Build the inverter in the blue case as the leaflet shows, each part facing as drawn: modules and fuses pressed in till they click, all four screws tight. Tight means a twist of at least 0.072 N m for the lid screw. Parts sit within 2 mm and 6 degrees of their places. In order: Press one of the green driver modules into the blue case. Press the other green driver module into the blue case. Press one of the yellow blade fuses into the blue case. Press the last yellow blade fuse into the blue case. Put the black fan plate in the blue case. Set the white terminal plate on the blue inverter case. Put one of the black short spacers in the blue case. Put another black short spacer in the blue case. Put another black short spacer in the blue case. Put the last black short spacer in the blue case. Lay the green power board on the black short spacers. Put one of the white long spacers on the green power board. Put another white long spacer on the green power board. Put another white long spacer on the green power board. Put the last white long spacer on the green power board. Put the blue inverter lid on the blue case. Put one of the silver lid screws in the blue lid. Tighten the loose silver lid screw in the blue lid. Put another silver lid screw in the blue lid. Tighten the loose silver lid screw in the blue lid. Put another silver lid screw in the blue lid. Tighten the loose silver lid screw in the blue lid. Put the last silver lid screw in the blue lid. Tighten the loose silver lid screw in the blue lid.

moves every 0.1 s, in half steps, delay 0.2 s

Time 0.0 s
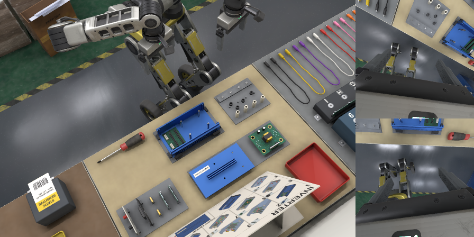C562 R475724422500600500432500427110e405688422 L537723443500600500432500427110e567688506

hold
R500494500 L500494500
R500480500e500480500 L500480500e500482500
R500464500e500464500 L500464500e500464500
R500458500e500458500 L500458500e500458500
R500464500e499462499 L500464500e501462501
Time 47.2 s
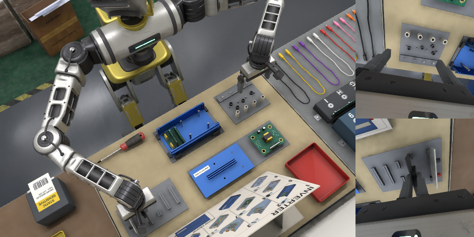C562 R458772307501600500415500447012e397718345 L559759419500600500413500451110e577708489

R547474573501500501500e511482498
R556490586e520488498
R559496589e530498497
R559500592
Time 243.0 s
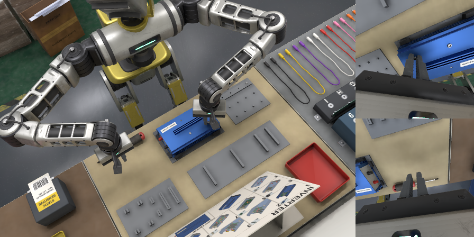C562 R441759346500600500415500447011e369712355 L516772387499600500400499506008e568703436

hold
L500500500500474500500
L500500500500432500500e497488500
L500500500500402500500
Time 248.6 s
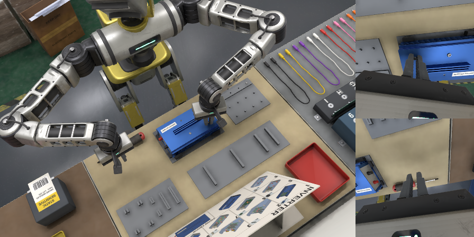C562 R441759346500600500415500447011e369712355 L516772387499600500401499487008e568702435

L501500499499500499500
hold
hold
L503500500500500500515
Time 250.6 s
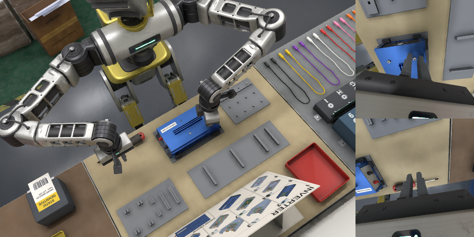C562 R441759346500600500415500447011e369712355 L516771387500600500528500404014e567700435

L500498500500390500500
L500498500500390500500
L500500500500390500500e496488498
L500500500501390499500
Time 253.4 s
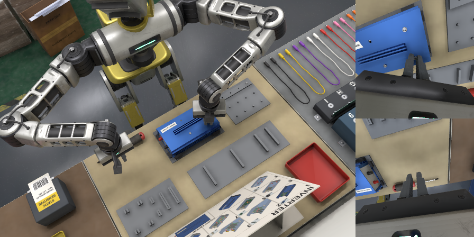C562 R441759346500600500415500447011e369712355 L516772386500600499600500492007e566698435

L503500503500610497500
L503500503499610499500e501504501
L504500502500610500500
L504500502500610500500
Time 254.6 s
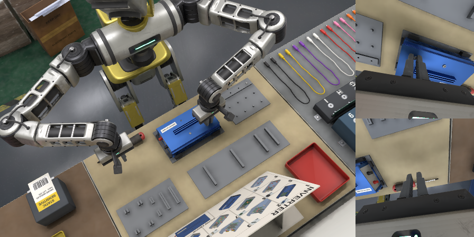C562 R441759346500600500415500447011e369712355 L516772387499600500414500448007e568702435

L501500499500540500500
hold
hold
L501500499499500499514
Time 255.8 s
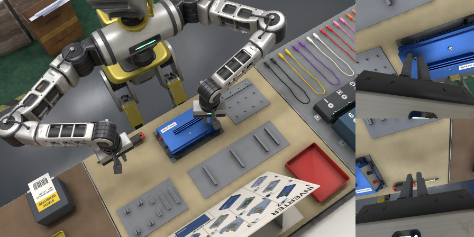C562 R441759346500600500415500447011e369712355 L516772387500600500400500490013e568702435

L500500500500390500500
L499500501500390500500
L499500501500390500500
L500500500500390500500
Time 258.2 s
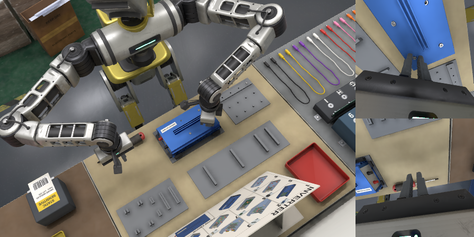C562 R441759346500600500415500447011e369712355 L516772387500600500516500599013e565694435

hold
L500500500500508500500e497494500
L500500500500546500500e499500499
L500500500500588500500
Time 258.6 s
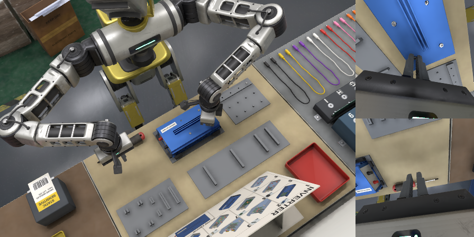C562 R441759346500600500415500447011e369712355 L516771386500600500517500599007e565694435

L499500501500606500500
L500500503500610500500e501504501
L500500503500610500500
L500500503500610500500
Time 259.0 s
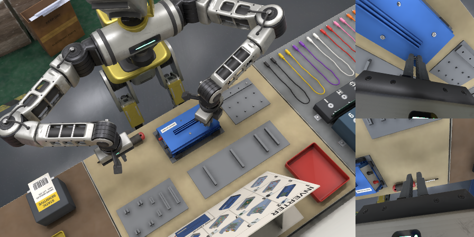C562 R441759346500600500415500447011e369712355 L516771386500600500566500575007e566696435

L500500503500610500500
L501500501500610500500
L501500501500610500500e501502501
L503500503500610500500
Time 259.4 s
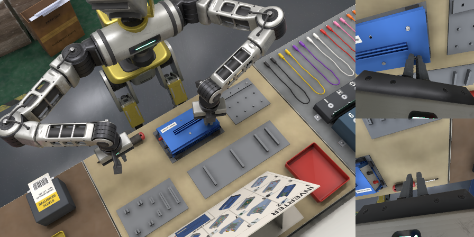C562 R441759346500600500415500447011e369712355 L516772386500600500600500502007e566697435

L503500503499610499500
L503500503499610499500
L503500503501610499500
L504500502501610499500e500500500
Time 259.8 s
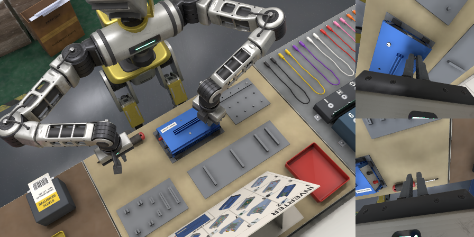C562 R440759346500600500415500447011e369712355 L516772386500600499568500427007e567699435

L504500502499610499500
L504500502499610499500
L503500500500610497500
L503500500500610497500
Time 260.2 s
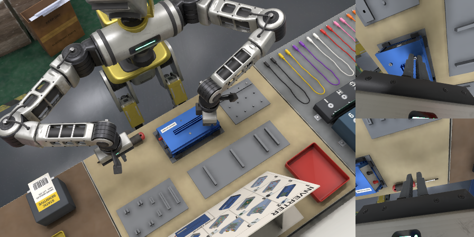C562 R440759346500600500415500447011e369712355 L516772387499600500491500400007e567700435

L503500500500610500500e500500500
L503500500500610500500
L503500500499610499500
L503500500499602499500
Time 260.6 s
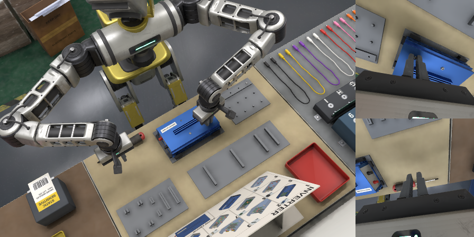C562 R441759346500600500415500447011e369712355 L516772387500600500420500440007e567702435

L501500499500562500500
L501500499500522500500
hold
hold
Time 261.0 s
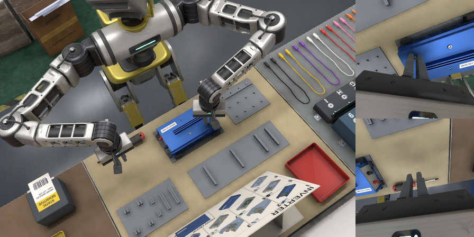C562 R441759346500600500415500447011e369712355 L516772387500600500400500504007e568703435

L501500499500498500514
L501500499500498500507
hold
hold
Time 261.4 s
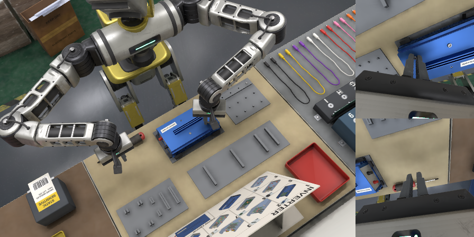C562 R441759346500600500415500447011e369712355 L516771387500600500400500505019e568703435

L500500500500492500500
L500500500500454500500
L500500500500412500500e497488500
L500500500500394500500
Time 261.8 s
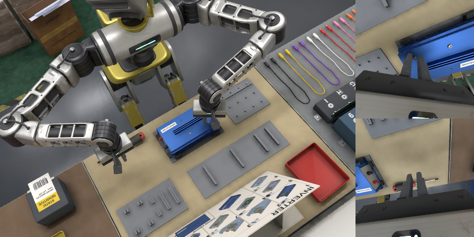C562 R441759346500600500415500447011e369712355 L516772387500600500400500503014e568703435

L499500501500392500500
L499500501500390500500
L500500500500390500500
L500500500501390501500e497494497
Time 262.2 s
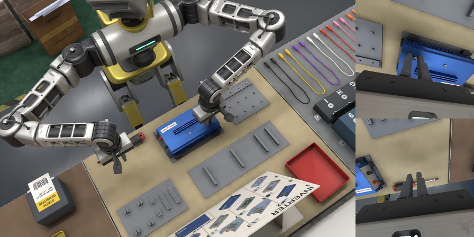C562 R441759346500600500415500447011e369712355 L516772387500600500424500435014e567701435

L500500500501390501500
L500500500500390500500
L500500500500390500500e496490498
L500500500500390500500
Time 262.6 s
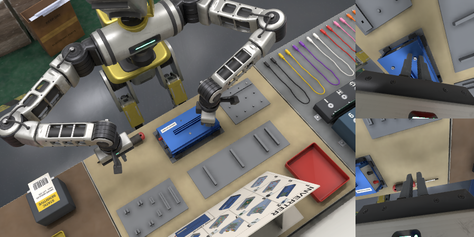C562 R441759346500600500415500447011e369712355 L516772387500600500487500401014e567700435

L500500500500390500500
L500500500500390500500
L500500500500390500500e496488498
L500500500501390501500
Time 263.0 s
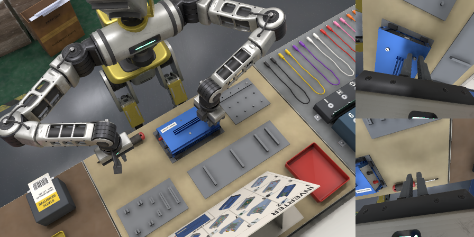C562 R441759346500600500415500447011e369712355 L516772387500600500572500431014e567699435

L499500499501390501500
L500500500500390500500
L500500500500390500500
L500500500500390500500e496486498
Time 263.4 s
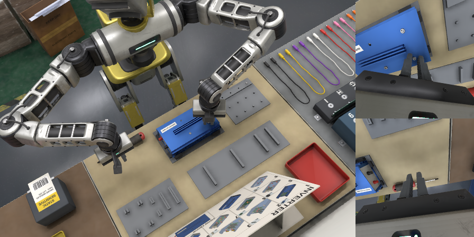C562 R441759346500600500415500447011e369712355 L516772387500600500600500507014e566697435

L501500499500390500500
L500500500501390501500
L500500500501398501500
L500498500501436499500
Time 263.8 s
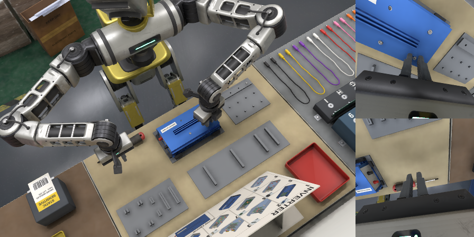C562 R441759346500600500415500447011e369712355 L516772387500600499562500579014e566695435

L500500500500478500500
L500500500500496500500
L500500500500500500486
hold
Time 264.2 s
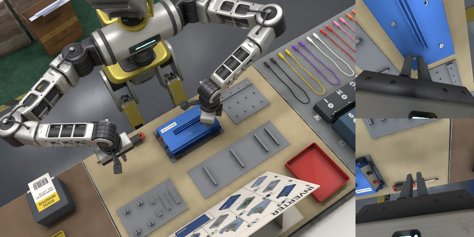C562 R441759346500600500415500447011e369712355 L516772386500600500517500599014e565694435

L500500500
hold
L500500500500508500500
L500500500500546500500e499500499
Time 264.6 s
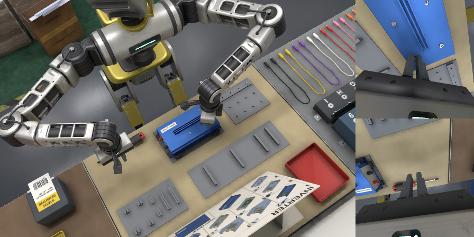C562 R441759346500600500415500447011e369712355 L516772386500600500516500599007e565694435

L500500500500588500500
L499500501500606500500
L500500503500610500500
L500500503500610500500e501504501
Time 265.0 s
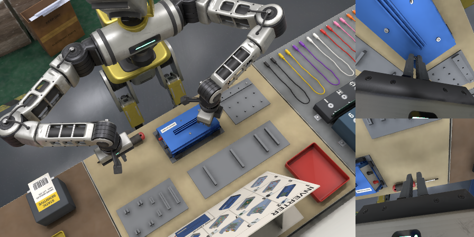C562 R441759346500600500415500447011e369712355 L516772386500600500549500587007e566695435

L501500501500610500500
L501500501500610500500
L501500501500610500500
L501500501499610499500e503502503
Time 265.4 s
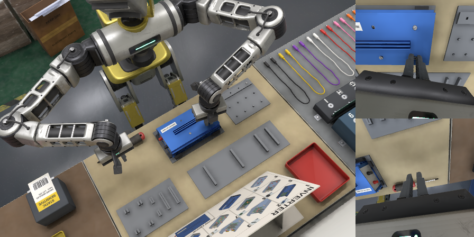C562 R440759346500600500415500447011e369712355 L516772386500600500597500522007e566697435

L501500501499610499500
L503500503500610500500
L503500503500610500500
L503500503500610500500
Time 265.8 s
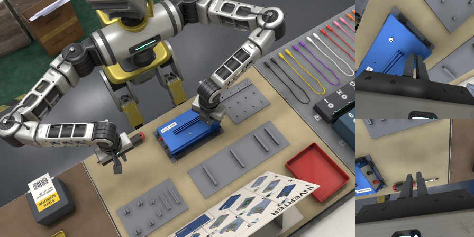C562 R441759346500600500415500447011e369712355 L516772386500600500582500443007e566698435

L503500500500610497500e501504499
L503500500500610497500
L501500501500612500500e500502500
L500500500500612500500
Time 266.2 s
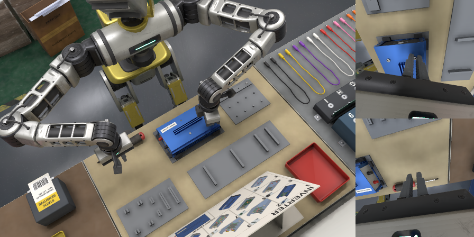C562 R441759346500600500415500447011e369712355 L516772387500600500513500401007e567701435

L499500501500610500500
L500500503500610500500
L501500501500610500500e501502501
L501500501500610500500
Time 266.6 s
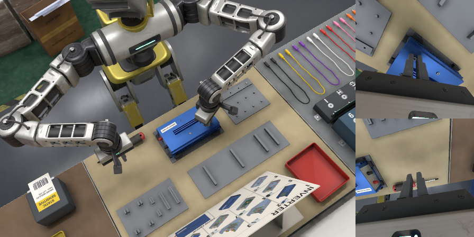C562 R441759346500600500415500447011e369712355 L516772386500600500435500424008e567702435

L503500500500604500500
L503500500499566499500
hold
hold
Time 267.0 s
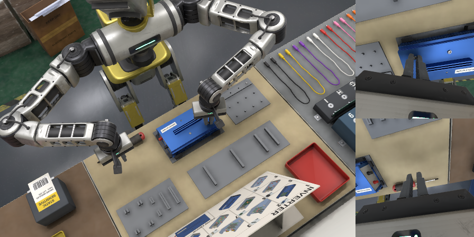C562 R441759346500600500415500447011e369712355 L516772387499600500400499495007e568703435

hold
L503500500500500500514
L503500500500500500507
hold
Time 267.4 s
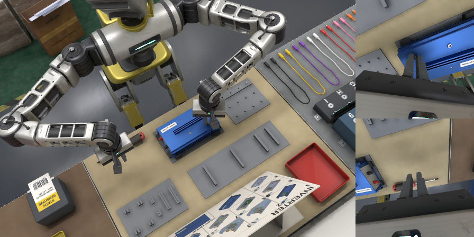C562 R440759346500600500415500447011e369712355 L516772387500600499400500506007e568703435

hold
L501492501500498500500
L504474507500496500500
L519468524500488500500
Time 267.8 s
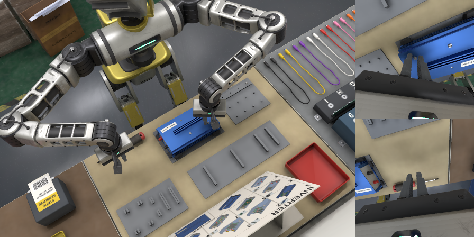C562 R441759346500600500415500447011e369712355 L517772387500600500400500506014e568703436

L540478550500478500500e527484562
L554490569501470501506e532492584
L560496575500468500500
L563498575501466499500
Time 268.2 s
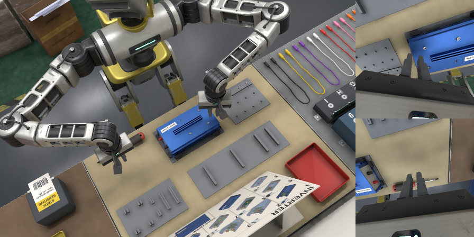C562 R441760346500600500415500447011e369712355 L523766394500600499400500493014e571700443

L561500577503466500500
L560500575500466500500
L561500577501466499500
L561500577501466499500
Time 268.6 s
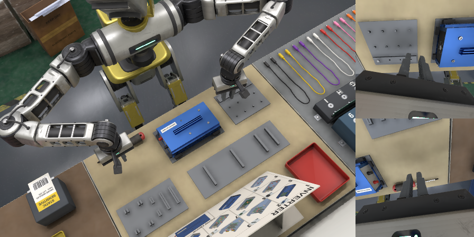C562 R441759346500600500415500447011e369712355 L536766411499600500405499468020e578702466

L561502577501466499500
L560508573501468499500
L555518567500472500500
L540532550501478501500
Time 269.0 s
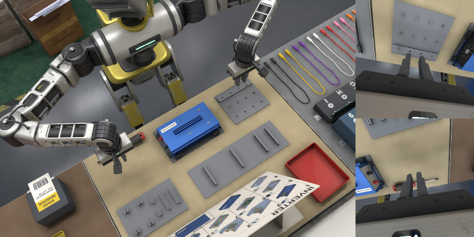C562 R441759346500600500415500447011e369712355 L550766428500600499417500445020e576709492

L520548525
L507550505501498499500
L501536499
L500520500
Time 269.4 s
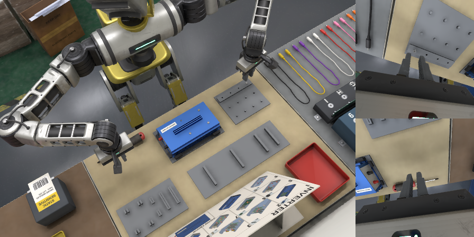C562 R441759346500600500415500447011e369712355 L557774437499600500424499434020e571714507

hold
L500502500
hold
hold
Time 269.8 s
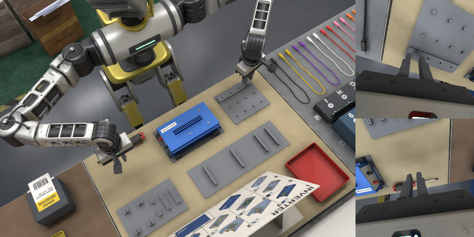C562 R441759346500600500415500447011e369712355 L557778437500600500424500435020e571714507

L499510499
L499518499
L500518500
L501514499
L500510500
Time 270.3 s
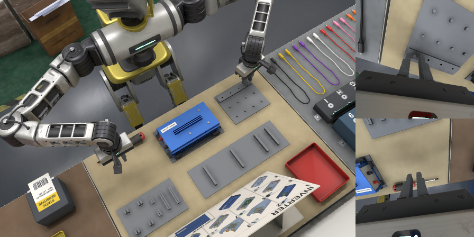C562 R441759346500600500415500447011e369712355 L557781436500600500424500435020e572714506

L500508500
hold
hold
L500500500500498500480
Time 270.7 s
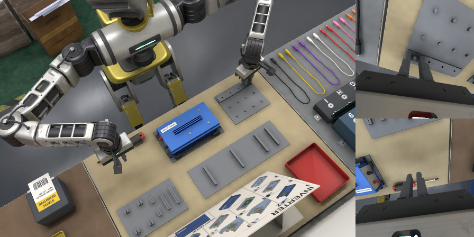C562 R441759346500600500415500447011e369712355 L557783436500600500424500435020e572714506

hold
hold
hold
L500496500
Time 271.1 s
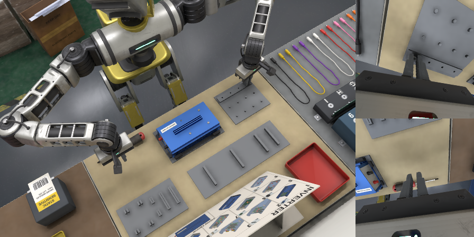C562 R441759346500600500415500447011e369712355 L557783436500600500425500434007e572714506

L500480500
L500460500
L500444500
L497434497
L484434488500494500500
